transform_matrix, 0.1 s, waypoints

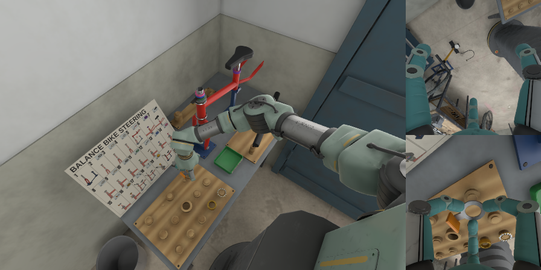R 537 -222 60, -1 0 -100, -90 -44 0, 34, tips 0 -25 132, 21 12 132, -22 12 132. L 408 350 593, 0 0 -100, 0 -100 0, 142, tips 0 82 147, 71 -41 147, -71 -41 147. Base. Camera 246 47 897, 34 -45 -82, -82 -57 -3
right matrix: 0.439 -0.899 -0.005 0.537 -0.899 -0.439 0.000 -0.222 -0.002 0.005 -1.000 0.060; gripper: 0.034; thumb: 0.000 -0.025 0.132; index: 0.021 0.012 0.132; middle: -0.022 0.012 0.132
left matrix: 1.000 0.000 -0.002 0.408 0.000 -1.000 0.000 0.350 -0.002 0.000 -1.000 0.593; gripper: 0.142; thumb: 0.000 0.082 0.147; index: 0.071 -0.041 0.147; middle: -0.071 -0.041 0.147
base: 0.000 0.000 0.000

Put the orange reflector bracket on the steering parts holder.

right matrix: 0.445 -0.895 -0.004 0.536 -0.895 -0.445 0.000 -0.221 -0.002 0.004 -1.000 0.053; gripper: 0.019; thumb: 0.000 -0.022 0.131; index: 0.018 0.012 0.131; middle: -0.017 0.008 0.129
left matrix: 1.000 0.000 -0.001 0.409 0.000 -1.000 0.000 0.349 -0.001 0.000 -1.000 0.594
base: -0.001 0.000 0.000
